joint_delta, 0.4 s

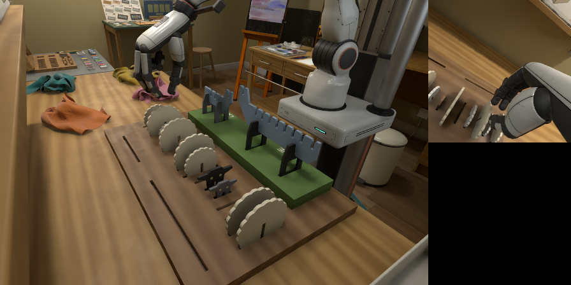R joints 10 9 105 1 35 -22, 670 -68 156, -1 3 -100, 100 -7 -1, 19, tips 21 46 177, 34 86 178, 9 86 178, -14 57 93, -30 56 84. Torso joints 417. Camera 912 583 405, -45 -72 -52, -86 52 3

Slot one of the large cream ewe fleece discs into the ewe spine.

R514517501589488385499t500500500m500500500r500501499l500500500
